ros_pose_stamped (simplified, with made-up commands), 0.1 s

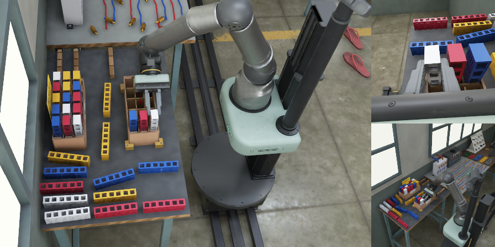R 432 152 940, 1 91 -41, 100 0 2, 22. Base. Camera 562 994 2093, -16 -56 -81, -98 15 9
pose: {position: {x: 0.4320, y: 0.1516, z: 0.9401}, orientation: {x: -0.592, y: -0.598, z: -0.390, w: 0.374}}
gripper: {position: 0.0219}
base: {forward: 0.0000, left: 0.0000, turn_left: 0.000}

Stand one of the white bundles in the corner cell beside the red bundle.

pose: {position: {x: 0.4321, y: 0.1517, z: 0.9399}, orientation: {x: -0.592, y: -0.598, z: -0.390, w: 0.374}}
gripper: {position: 0.0369}
base: {forward: 0.0000, left: -0.0002, turn_left: 0.000}
